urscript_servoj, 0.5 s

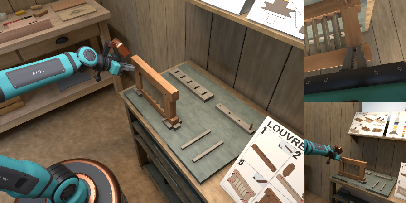R joints -21 -24 129 -40 26 49, 562 119 198, 83 1 -56, 0 100 0, 8. Base. Camera 246 -649 771, 33 64 -70, 84 -54 -9
servoj([-0.3582, -0.4276, 2.2570, -0.6989, 0.4610, 0.8513])
rq_move(238)
set_base([0.000, 0.000, 0.0000])

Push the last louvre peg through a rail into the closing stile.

servoj([-0.3644, -0.4387, 2.2602, -0.6945, 0.4717, 0.8485])
rq_move(207)
